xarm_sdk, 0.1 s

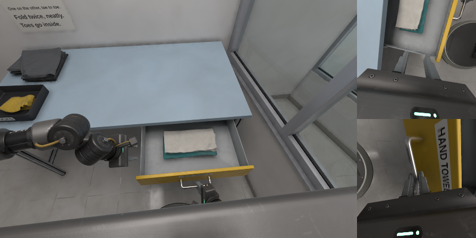R 283 -121 694, 70 25 -67, 70 0 72, 12. L 398 146 901, 29 -34 -90, -95 2 -31, 39. Base. Head -6 56. Camera 120 -7 1531, 56 -6 -83, -10 -99 0
right.set_servo_cartesian([283.3, -120.7, 693.9, 133.1, -10.4, 100.5])
right.set_gripper_position(91)
left.set_servo_cartesian([398.0, 146.1, 901.1, -160.8, -18.5, -97.3])
left.set_gripper_position(298)
base.move(0.0, 0.0, 0.0)
head.move(-5.9, 56.1)

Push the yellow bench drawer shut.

right.set_servo_cartesian([316.5, -121.1, 692.8, 133.0, -10.4, 100.4])
right.set_gripper_position(0)
left.set_servo_cartesian([398.7, 146.0, 900.8, -160.8, -18.5, -97.3])
base.move(-0.2, 0.0, 0.0)
